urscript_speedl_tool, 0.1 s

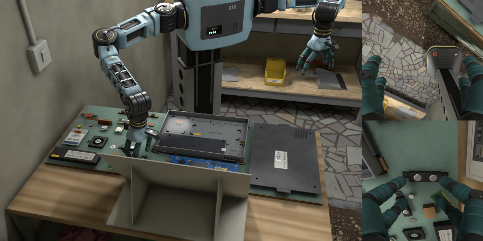R -179 863 958, -10 99 5, -43 0 -90, 46, tips 19 -31 131, 19 31 131, -19 31 131, -19 -31 131. L 508 705 1264, 0 100 0, -93 0 -36, 112, tips 19 66 131, 19 -66 131, -19 -66 131, -19 66 131. Base. Camera 925, -2 60 80, 100 3 0

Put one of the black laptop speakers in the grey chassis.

speedl(in_tool([-0.015, -0.002, 0.003, 0.02, -0.01, 0.10]), a=5) # right
rq_move(151) # right
set_thumb([0.000, 0.000, 0.000]) # right
set_index([0.000, 0.000, 0.000]) # right
set_middle([0.000, 0.000, 0.000]) # right
set_ring([0.000, 0.000, 0.000]) # right
speedl(in_tool([0.000, 0.000, 0.000, 0.00, 0.00, 0.00]), a=5) # left
rq_move(0) # left
set_thumb([0.000, 0.000, 0.000]) # left
set_index([0.000, 0.000, 0.000]) # left
set_middle([0.000, 0.000, 0.000]) # left
set_ring([0.000, 0.000, 0.000]) # left
set_base([0.000, 0.000, 0.00])
